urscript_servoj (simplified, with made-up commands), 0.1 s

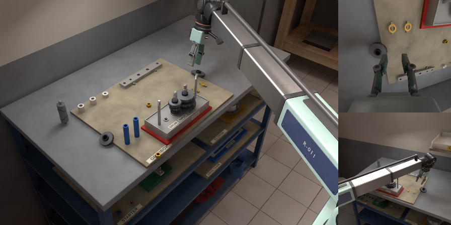R joints 30 93 217 217 14 -102 -29, 823 -379 93, -1 28 -96, -1 96 28, 36. Torso joints 614. Base. Camera 125 540 826, 50 -55 -66, -73 -68 1
servoj([0.5175, 1.6239, 0.217, 0.217, 0.2420, -1.7721, -0.4988])
rq_move(158)
set_torso([0.614])
set_base([0.000, 0.000, 0.0000])

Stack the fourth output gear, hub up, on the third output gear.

servoj([0.5620, 1.5900, 0.230, 0.230, 0.2562, -1.7660, -0.5554])
set_base([0.000, 0.000, 0.0001])
